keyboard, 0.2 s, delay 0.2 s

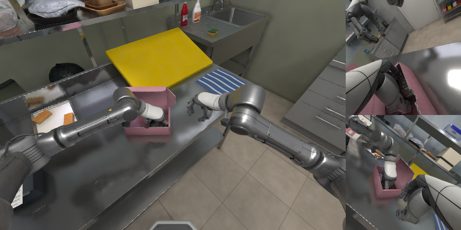R 96 476 412, -18 97 15, -71 -23 66, 30, tips 15 28 134, 25 73 136, 7 73 136, -10 44 71. L -77 598 454, 0 98 21, -100 0 -2, 38, tips 12 -13 134, 17 -88 136, 7 -47 74, -11 -44 66. Base. Head 0 49. Camera 1478, 0 75 66, 100 0 0

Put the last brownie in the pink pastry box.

L> f5 x14
